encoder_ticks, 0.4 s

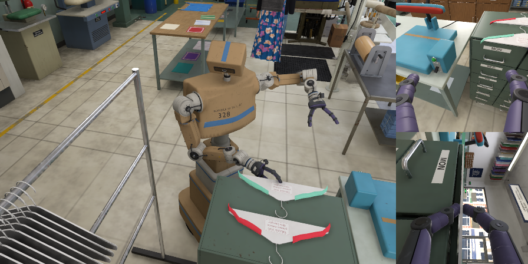R joints 12 -5 -36 99 24 -19 -5, 552 -51 5, 97 24 0, 1 0 100, 0, tips 0 -8 146, 0 6 146. L joints 47 79 -14 134 -62 -12 -157, 454 326 153, 81 -35 -46, -41 -91 -2, 126, tips 0 75 146, 0 -74 147. Torso joints 490. Camera 1114 -836 979, -68 41 -61, 51 86 0
2182,1995,1634,3171,2324,1828,1986,0,0,-8,146,0,6,146,2585,2946,1885,3570,1340,1917,260,126,0,75,146,0,-74,147,490

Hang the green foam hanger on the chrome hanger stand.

2208,1984,1643,3225,2331,1751,1957,0,0,21,126,0,-35,113,2585,2947,1885,3571,1341,1917,260,126,0,75,146,0,-74,147,490
